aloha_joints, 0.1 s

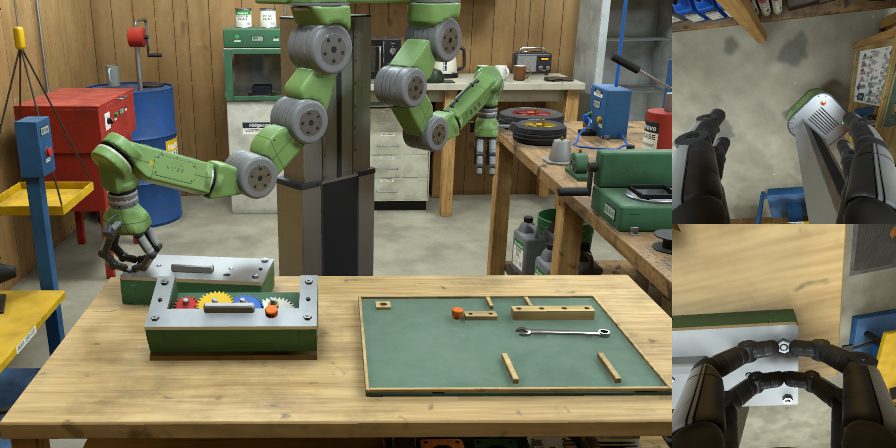R joints 97 21 18 73 104 159 152, 1 -660 930, -8 10 -99, -78 -63 0, 9, tips 19 -12 130, 18 13 130, -18 7 129, -18 -8 129. L joints 92 -49 76 90 71 -160 110, 69 467 978, 0 0 -100, 66 -76 0, 126, tips 18 74 147, 18 -74 147, -18 -74 147, -18 74 147. Torso joints 779. Base. Camera 1360 -1325 1498, -70 64 -31, 68 74 0
[1.608, -0.856, 1.334, 1.566, 1.235, -2.799, 1.914, 1.00, 0.018, 0.074, 0.147, 0.018, -0.074, 0.147, -0.018, -0.074, 0.147, -0.018, 0.074, 0.147, 1.692, 0.363, 0.311, 1.279, 1.823, 2.777, 2.653, 0.07, 0.019, -0.012, 0.130, 0.018, 0.013, 0.130, -0.018, 0.007, 0.129, -0.018, -0.008, 0.129, 0.779, 0.000, 0.000, 0.000]

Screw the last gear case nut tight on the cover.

[1.608, -0.856, 1.334, 1.567, 1.235, -2.799, 1.914, 1.00, 0.018, 0.074, 0.147, 0.018, -0.074, 0.147, -0.018, -0.074, 0.147, -0.018, 0.074, 0.147, 1.698, 0.385, 0.278, 1.290, 1.779, 2.855, 2.856, 0.05, 0.019, -0.011, 0.130, 0.018, 0.012, 0.130, -0.018, 0.008, 0.129, -0.018, -0.007, 0.129, 0.779, 0.000, 0.000, 0.000]
